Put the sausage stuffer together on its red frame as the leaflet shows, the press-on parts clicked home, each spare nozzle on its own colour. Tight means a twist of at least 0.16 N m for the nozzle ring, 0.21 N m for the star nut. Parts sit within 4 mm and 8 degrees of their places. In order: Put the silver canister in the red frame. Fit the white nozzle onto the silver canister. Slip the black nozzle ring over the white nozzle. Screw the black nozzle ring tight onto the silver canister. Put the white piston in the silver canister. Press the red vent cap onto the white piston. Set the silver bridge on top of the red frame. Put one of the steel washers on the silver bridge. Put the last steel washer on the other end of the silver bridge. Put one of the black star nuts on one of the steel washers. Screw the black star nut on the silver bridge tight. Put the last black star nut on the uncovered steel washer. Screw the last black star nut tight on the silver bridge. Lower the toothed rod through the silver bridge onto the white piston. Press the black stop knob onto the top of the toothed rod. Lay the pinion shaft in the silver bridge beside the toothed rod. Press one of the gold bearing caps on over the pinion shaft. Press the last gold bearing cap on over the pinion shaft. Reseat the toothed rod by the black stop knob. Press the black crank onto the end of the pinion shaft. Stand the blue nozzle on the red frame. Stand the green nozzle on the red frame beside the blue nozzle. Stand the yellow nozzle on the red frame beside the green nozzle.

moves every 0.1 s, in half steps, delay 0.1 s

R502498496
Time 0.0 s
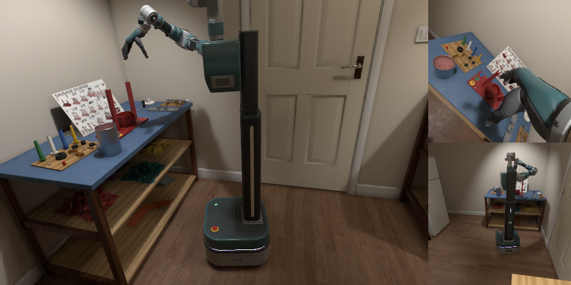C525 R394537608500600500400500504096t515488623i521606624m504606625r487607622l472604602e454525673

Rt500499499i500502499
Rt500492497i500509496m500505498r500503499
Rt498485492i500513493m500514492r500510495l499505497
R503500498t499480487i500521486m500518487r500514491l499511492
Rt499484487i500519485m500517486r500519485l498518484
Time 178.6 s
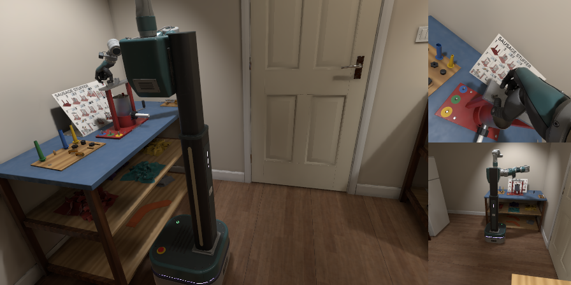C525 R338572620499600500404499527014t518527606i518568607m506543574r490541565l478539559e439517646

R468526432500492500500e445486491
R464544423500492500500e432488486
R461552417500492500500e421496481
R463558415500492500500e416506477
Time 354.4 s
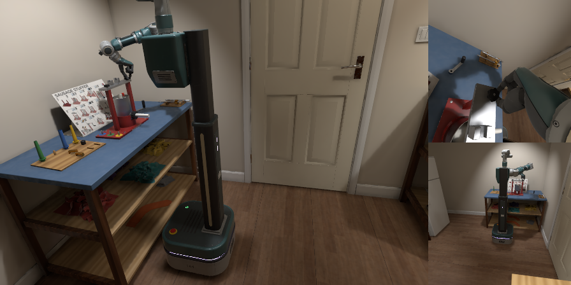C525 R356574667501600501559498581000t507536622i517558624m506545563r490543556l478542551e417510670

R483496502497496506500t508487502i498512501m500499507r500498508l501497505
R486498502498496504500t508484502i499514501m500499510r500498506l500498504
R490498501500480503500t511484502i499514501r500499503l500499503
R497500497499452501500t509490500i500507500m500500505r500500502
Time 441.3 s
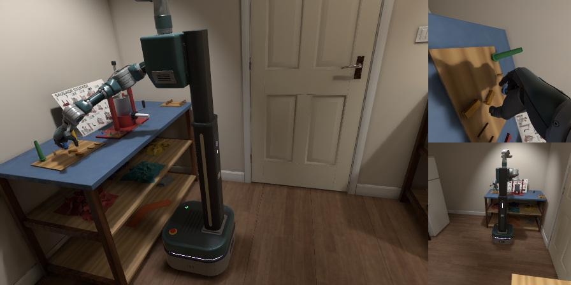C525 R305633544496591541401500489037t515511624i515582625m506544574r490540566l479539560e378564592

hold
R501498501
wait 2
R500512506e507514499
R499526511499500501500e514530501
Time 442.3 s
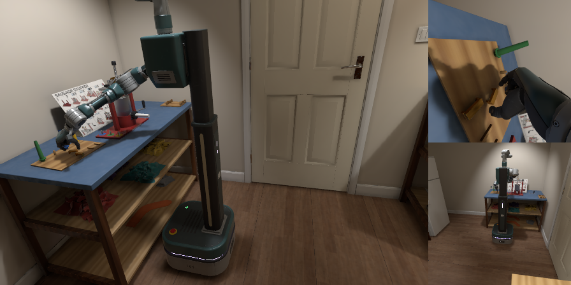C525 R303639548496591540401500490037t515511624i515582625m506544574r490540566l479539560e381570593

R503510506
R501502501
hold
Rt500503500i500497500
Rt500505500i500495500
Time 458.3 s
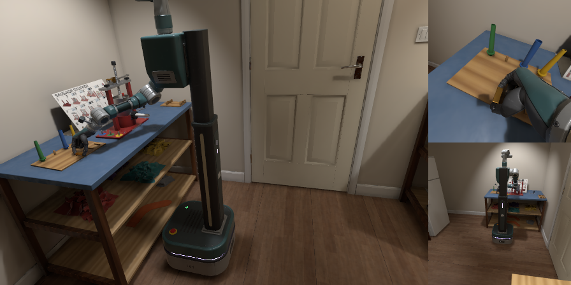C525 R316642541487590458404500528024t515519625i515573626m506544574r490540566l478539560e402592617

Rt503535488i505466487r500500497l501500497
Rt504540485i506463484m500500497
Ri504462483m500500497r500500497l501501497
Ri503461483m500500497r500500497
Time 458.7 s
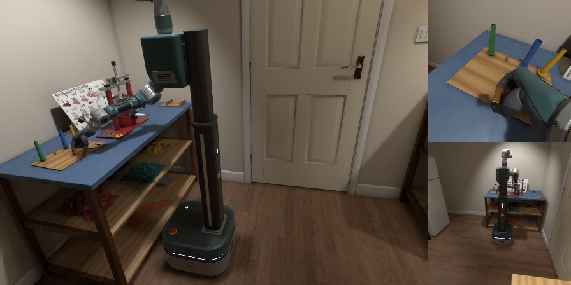C525 R316642541488590458404500528021t514522624i519571626m506544571r490540563l479539557e402592617

Rt506538485m500500497l500500498
Rm500500497r500500497l500500498
hold
R501496499m500500497r500501497l500501498
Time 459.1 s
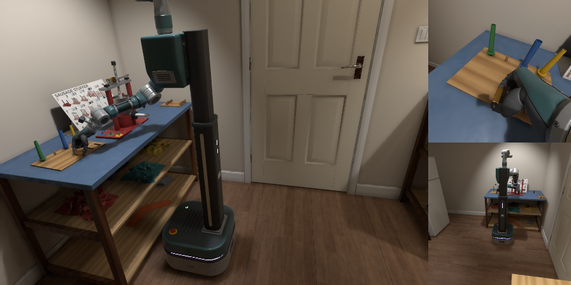C525 R316642541488590458404500528021t516521624i514571625m506544567r490540560l479540554e402592617

R503476497e491490508
R506452497e489484515
R520428493t503538485m500501498r500501499l500501498e491484519
R535414488e495486521
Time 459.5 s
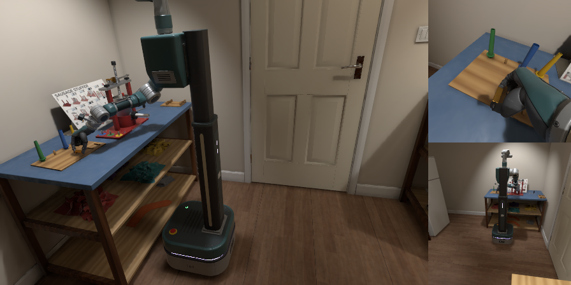C525 R317637541487590458404500528021t516521624i514571625m506544565r490541557l479541552e401591619

R548406484e493488519
R555404483r499501499e492488515
R556406482e490486509
R555406483e486484502
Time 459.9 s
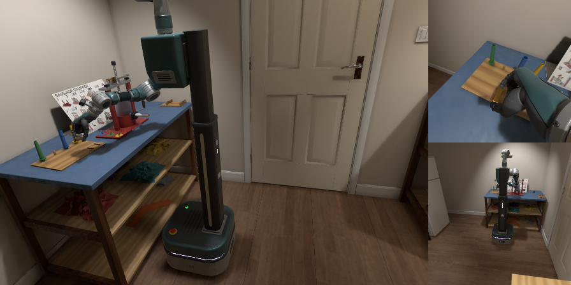C525 R326618539487590458404499528022t516521624i514571625m506545563r490542556l478542551e400588623

R553410482e482484498
R549416483e481482493
R540434485e482484492
R530452489t502538485r500501500
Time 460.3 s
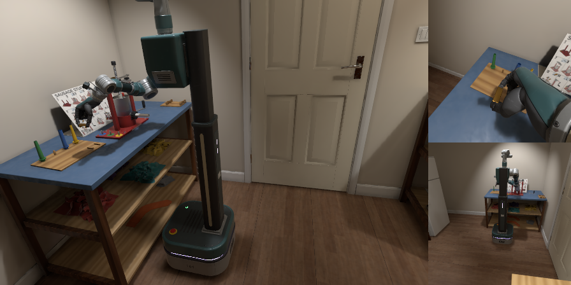C525 R337600536487590458404499528022t516521624i514571625m506545563r490542556l478542551e397585623

R516474494
hold
hold
hold
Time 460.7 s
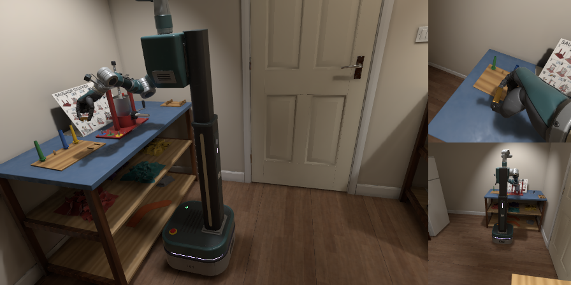C525 R341593535488590458404500528022t515521624i514571625m506545563r490543556l478542551e395583621

B500498500
B500493500
B500484500
B500475499
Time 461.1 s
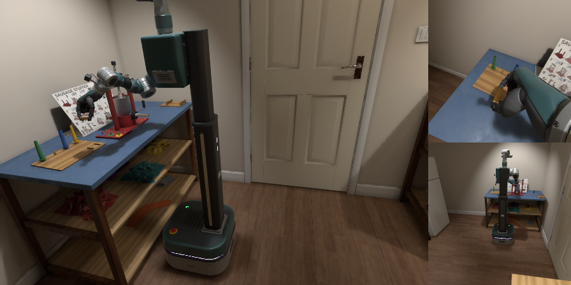C525 R341594536488590458404500528022t515521624i514571625m506545563r490543556l478542551e395583622

B500467499
B500461499
B500455499
B500449499
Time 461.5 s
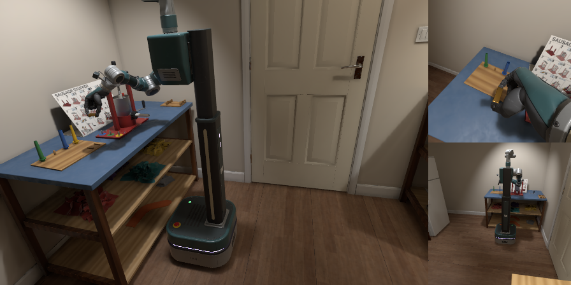C525 R345593551488590458404500528022t515521624i514571625m506545563r490543556l478542551e399583635

B501445499
B501442499
B500441499
B500440499
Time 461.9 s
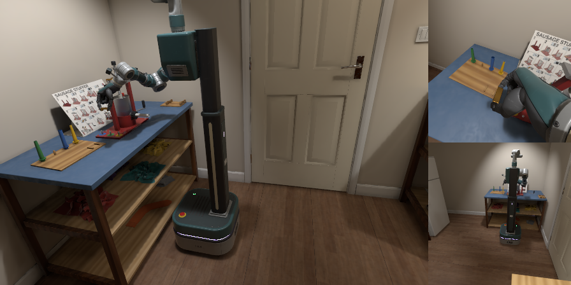C525 R351593574488590458404500528022t515521624i514571625m506545563r490543556l478542551e405583657

Rt502538485 B500441499
B500443499
B500446499
B500450499
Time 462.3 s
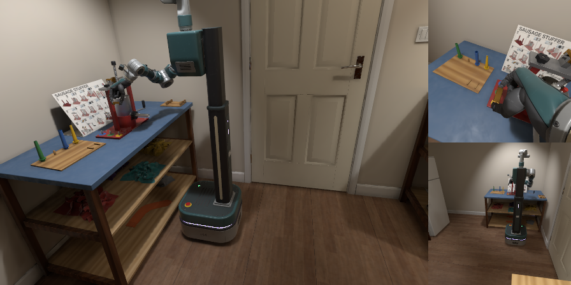C525 R359593598487590458404500529022t514521624i514571625m506545563r490543556l478542551e413583681

B501455499
B501461499
B500469499
B500477500
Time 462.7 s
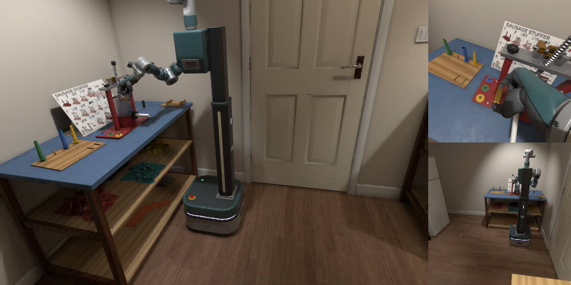C525 R363593616487590458404500529022t513521624i514571625m506545563r490543556l478542551e418583700

B500485500
B500492500
hold
hold
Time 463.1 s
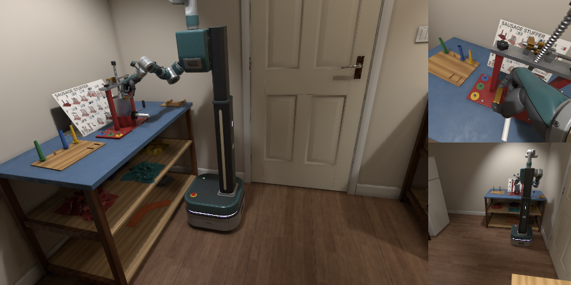C525 R365593622487590458404500529022t513521624i514571625m506545563r490543556l478542551e420583707

R501482516
R504462537
R515442554500498500500
R523428563
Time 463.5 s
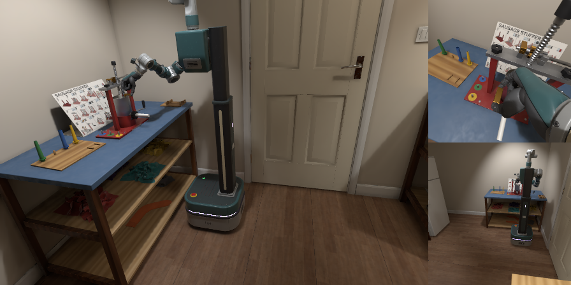C525 R365588626487590458404500529022t513521624i514571625m506545563r490543556l478542551e420582710

R514420571t505538486e499462555
R498422578
R480426581
R466434581500502500500
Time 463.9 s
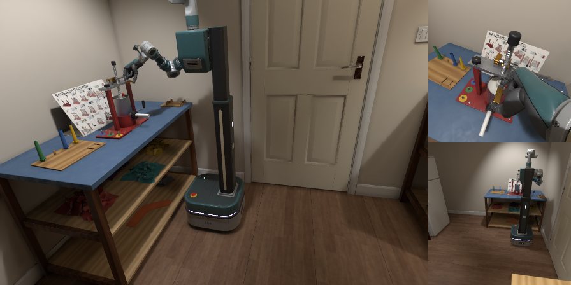C525 R367572643487590458404499528022t513521624i514571625m506545563r490543556l478542551e421575721

R452448572
R440462556
R428480528t506539485
R425496501
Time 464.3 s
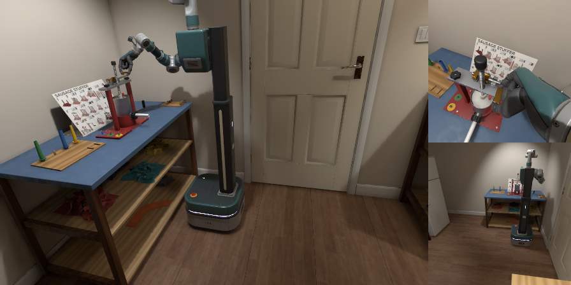C525 R356562657487590458404500529022t513521624i514571625m506545563r490543556l478542551e421568729

R434508482501498501500
R451510477
R475506482
hold
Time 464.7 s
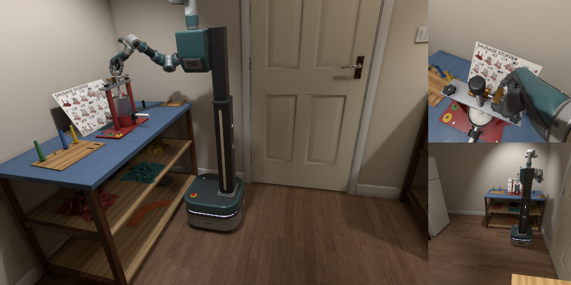C525 R343563654487590458404499528022t515521624i514571625m506545563r490543556l478542551e417566724

hold
hold
hold
R502504496
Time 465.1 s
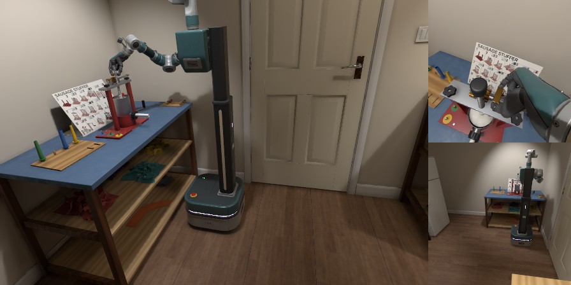C525 R343564654487590458404499528022t515521624i514571625m506545563r490543556l478542551e416566723

R502508496
R502510496
R500510497e504500504
R500510497
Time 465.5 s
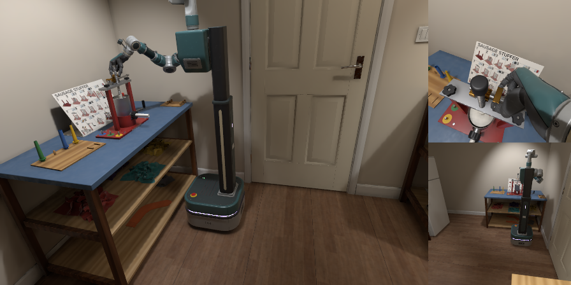C525 R343566654487590458404499528022t515521624i514571625m506545563r490543556l478542551e417567723

R501510499
R503510497499500499500
R502510496
R502510496500500500500
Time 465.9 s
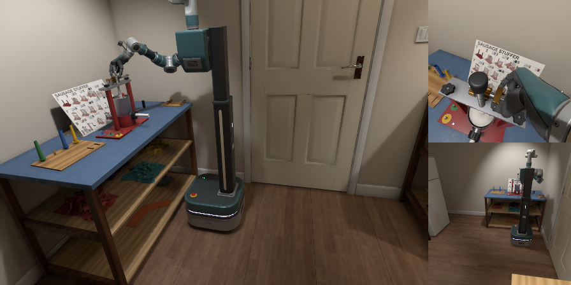C525 R343568654487590458404500528022t515521624i514571625m506545563r490543556l478542551e418567724

R503512497
R503514497
R502516496
R502516496
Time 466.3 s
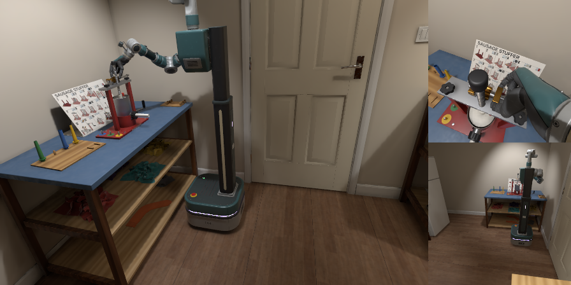C525 R343569654486590458404499528022t516522624i514571625m506545563r490543556l478542551e418568724

Rt502538486
hold
R500500497500500500500
hold
R502502496501500499500
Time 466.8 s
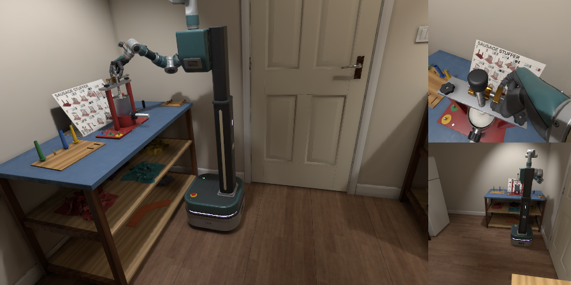C525 R342569654486589458404499528022t516521624i514571625m506545563r490543556l478542551e418568724

R503502497
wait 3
R503500497t501539485
R503498497
R503496497
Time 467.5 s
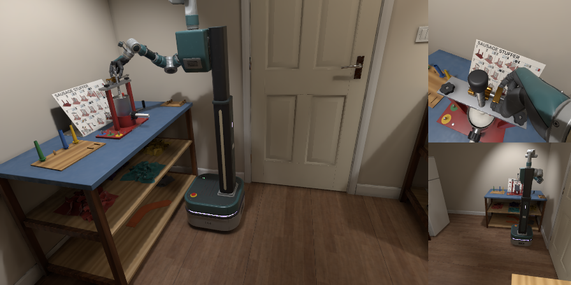C525 R342569654487590458404499528022t516521624i514571625m506545563r490543556l478542551e418568724

R503496497
R503494497
hold
R503494497
hold
R503498497
hold
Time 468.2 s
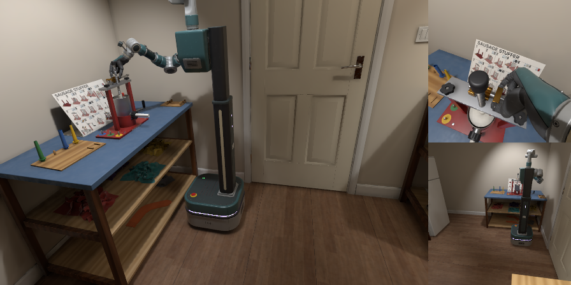C525 R342568654487590458404499528022t515521624i514571625m506545563r490543556l478542551e418568724

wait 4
Rt501528492i505471491
Rt500508499i501491499
Rt500499500i500501500
Rt500499500i500501500
R501500499t500498500i500501500
R501500499t500498500i500501500
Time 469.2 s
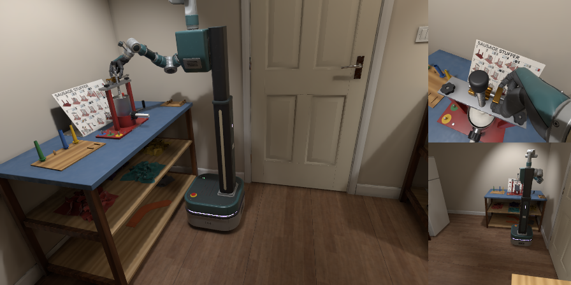C525 R343568654487590458404499528026t515519624i514575626m506545563r490543556l478542551e418568724

Rt500493499i500505499m500499502r500499502l500499501
Ri501509499m500499506r500497503l500499503
Rt500495500i501506500m500498507r500497504l501498506
Rt500499500i501501500m500499507r500499506
R501496499m500500505l500500502
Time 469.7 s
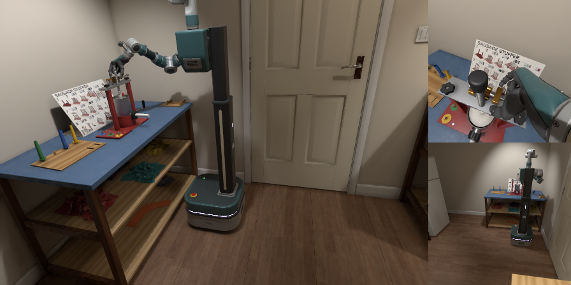C525 R343568654487590458404499528035t515513624i515582625m506543568r490540559l478540554e418568724

R505480506t500501500m500501504r500500502l500500502
R508458512500498500500t500504500i500497500r500500503l500499503
R511438512501486499500t500505500i500495500l501499503
R514424503504472496500
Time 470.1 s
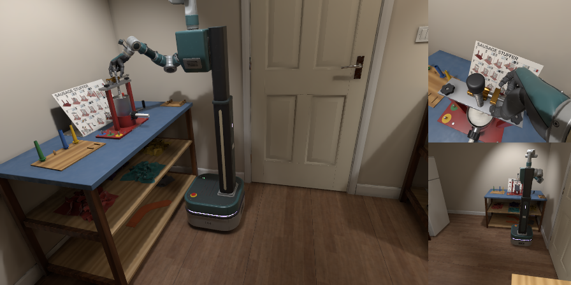C525 R343564655487590458404499527033t515514624i515580625m506543574r490540564l478539558e418566725

R516412491509460498500t500500501i500499500
R516406477510454499500t501509499i501490499m500500499r500500499l500500499
R513416469511452503500t500501500i500498500m499500500r500500501l500500501
R507432463511456506500t501508499i501492499m500500499r500500499l500501500
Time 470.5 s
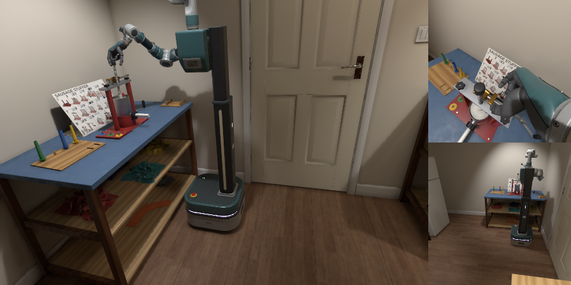C525 R347547655499592461400500501026t515518624i515574625m506544574r490540566l479539559e412554725

R503450465508468506500t500498501i500503501m500500501r500500501l500500501
R500466467505480506500
R501482480
hold
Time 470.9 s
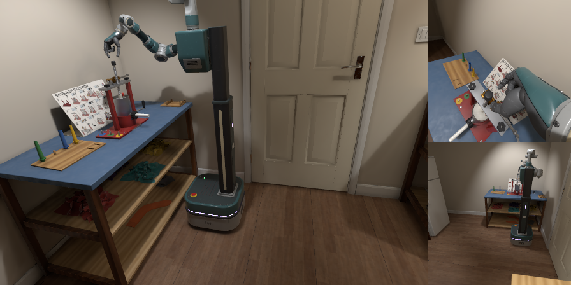C525 R348536648504595468403496477022t515521624i516573625m506543574r490540566l478539560e407546721

R503500497500500500500
hold
R500504494
R502514490
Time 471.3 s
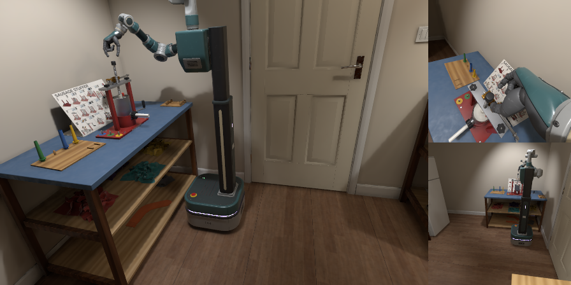C525 R348535648504595468403496476024t515520625i516574626m506544574r490540566l478539560e407545720

R502528487
R503538483
R503542483
R502536485
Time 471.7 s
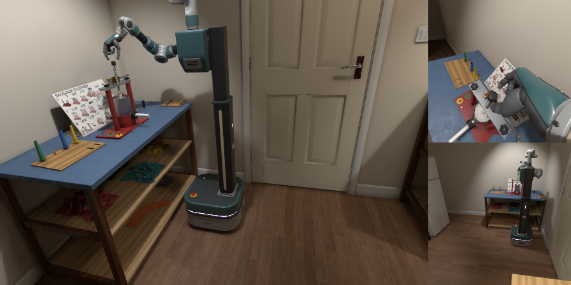C525 R348540646504595468403496476024t515520625i516574626m506544574r490540566l478539560e407549720

R502526487
hold
hold
R503500497t500502500i500499500
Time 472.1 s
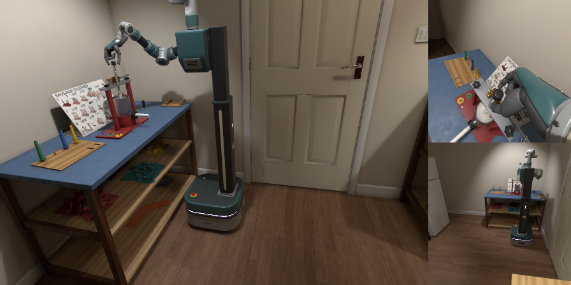C525 R348546644504595468403496476024t515520625i516574626m506544574r490540566l478539560e408552719

Rt500506500i500494500
hold
Rt499506500i499494500
Rt500505500i500494500
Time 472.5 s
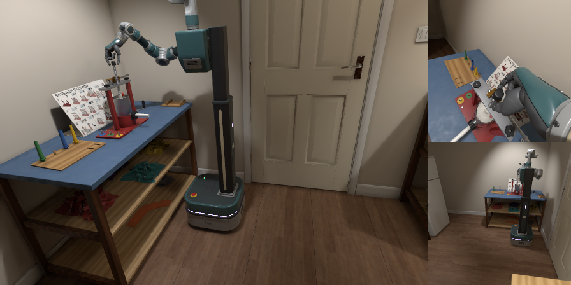C525 R348546644504595468403496476017t515524625i516569626m506543574r490540566l478539560e408552719

Rt500505500i500494500
Rt500505500i500493500
Rt500501499i500497499
Rt500505498i501493498m500500499r500500499l501500499
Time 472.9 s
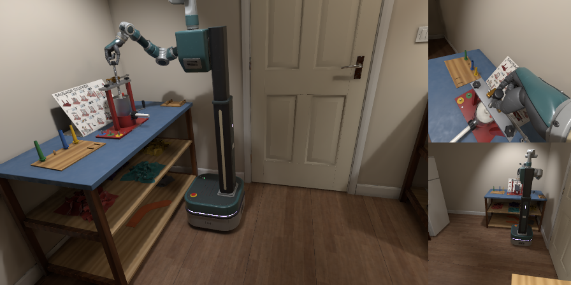C525 R348546644504595468403496476011t515528625i515565626m506544575r490540566l478539560e408552719

Rt501510497i502489496m500500497r500500497l501500497
Rt501512497i502487496
Rm500500497r500500497l501500497
Rm500500497r500500497l501501497
Rm500500497r500500497
Rm500500497r500500497l500500498
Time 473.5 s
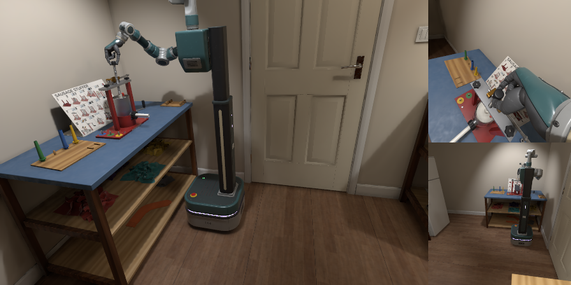C525 R348546644504595468403496476009t515529624i515563626m506544570r490540562l479539555e408552719

Rm500500497r500500497l500500498
R500498497
R497498500m500500497r500501498l500501498
R496498501
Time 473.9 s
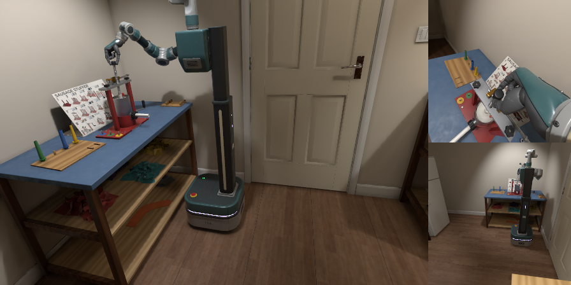C525 R348546644504595468403496476009t515529624i515563625m507544567r490540559l479540553e408552719

R493498501m500500497r500501498
R494498500
Rm500501498r499501499l500501499
hold
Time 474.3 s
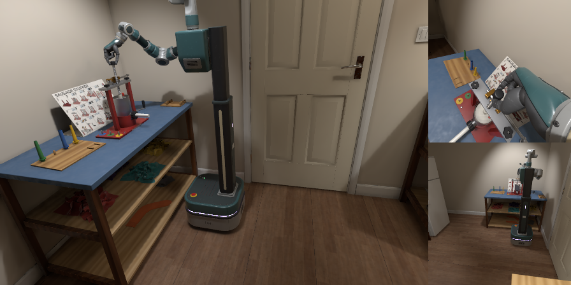C525 R346546644504595468403496476010t515529624i515563625m507544564r490541557l479540552e408552719

hold
Rt501512497r500502499
hold
hold
R502496496
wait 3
R501498499
R499498499
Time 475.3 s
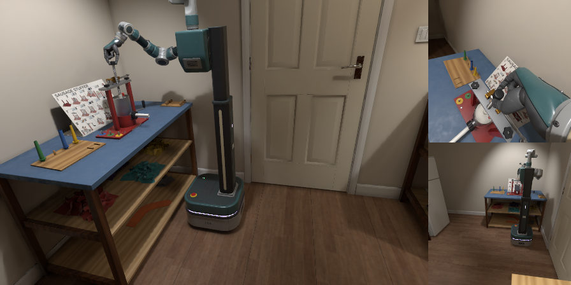C525 R346546644504595468403496476010t515529624i515563626m507545563r490543556l478541551e408552719

R497498500
hold
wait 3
R503498497
R506498497
